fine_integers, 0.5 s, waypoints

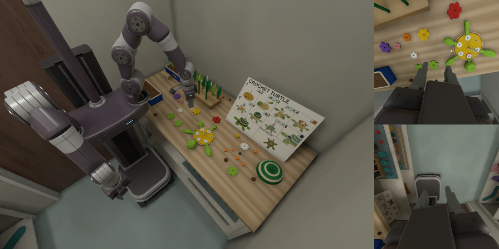R 415 -124 122, 1 0 -100, 18 -98 0, 44. L 241 407 189, -3 8 -100, 90 -44 -6, 44. Base. Camera 778 -29 876, -49 37 -79, 65 76 -4
41466,-12438,12233,-31272,-2788,-132,4364,24147,40692,18948,-25989,-16209,-257,4364,0,0,0

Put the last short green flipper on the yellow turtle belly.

41460,-12430,12238,-31277,-2787,-144,4364,14326,51896,22596,-19972,-22521,-1105,4364,0,11,-4
